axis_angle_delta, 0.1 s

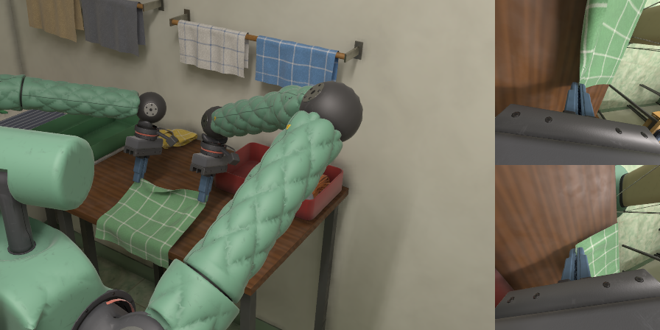R 671 112 79, -34 0 -94, -94 0 34, 2. L 654 336 73, -34 0 -94, -94 1 34, 2. Camera -357 -710 903, 73 48 -48, 56 -83 2

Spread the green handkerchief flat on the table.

right position: 2.3 0.0 -0.2; rotation: 0.07 -0.96 -0.26 0.2; gripper: 0.3
left position: 2.3 0.0 -0.2; rotation: 0.05 -0.99 0.14 0.2; gripper: 0.3
